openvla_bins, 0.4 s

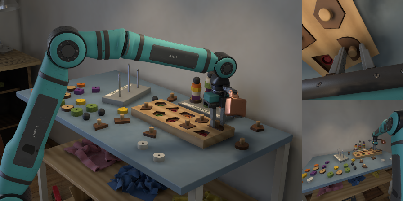R 249 83 1633, -2 94 35, 92 -12 36, 30. Camera 1512, 1 -94 -34

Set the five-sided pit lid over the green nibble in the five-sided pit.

131 116 125 128 128 128 68
